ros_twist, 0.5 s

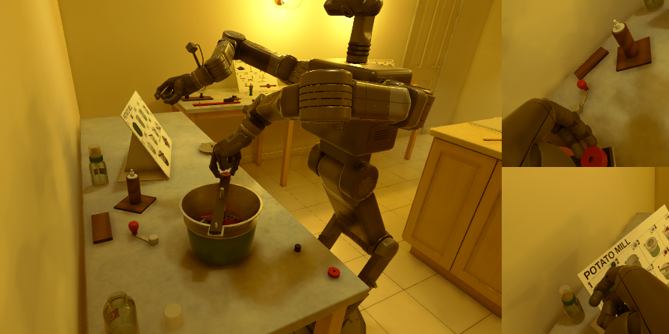R 526 -296 333, 74 20 -64, 25 -97 0, 27, tips 16 17 106, 16 76 107, 6 44 74, -10 40 66, -22 39 60. L 397 -40 169, 0 0 -100, -99 15 0, 24, tips 22 -25 124, 24 -66 126, 4 -62 125, -10 -41 56, -22 -40 52. Base. Camera 722 721 584, -43 -80 -43, -89 45 5

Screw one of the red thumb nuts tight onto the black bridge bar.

right_twist: {linear: {x: 0.000, y: -0.002, z: -0.001}, angular: {x: 0.00, y: 0.00, z: 0.00}}
right_gripper: {position: 0.028}
right_thumb: {thumb_x: 0.000, thumb_y: 0.000, thumb_z: 0.000}
right_index: {index_x: 0.000, index_y: 0.000, index_z: 0.000}
right_middle: {middle_x: 0.000, middle_y: 0.000, middle_z: 0.000}
right_ring: {ring_x: 0.000, ring_y: 0.000, ring_z: 0.000}
right_little: {little_x: 0.000, little_y: 0.000, little_z: 0.000}
left_twist: {linear: {x: 0.000, y: -0.002, z: 0.000}, angular: {x: -0.01, y: 0.01, z: 1.32}}
left_gripper: {position: 0.041}
left_thumb: {thumb_x: -0.010, thumb_y: 0.012, thumb_z: 0.000}
left_index: {index_x: 0.000, index_y: -0.015, index_z: -0.002}
left_middle: {middle_x: 0.002, middle_y: -0.025, middle_z: 0.001}
left_ring: {ring_x: 0.000, ring_y: 0.003, ring_z: 0.014}
left_little: {little_x: 0.001, little_y: 0.006, little_z: 0.010}
cmd_vel: {linear: {x: 0.000, y: 0.000}, angular: {z: 0.000}}
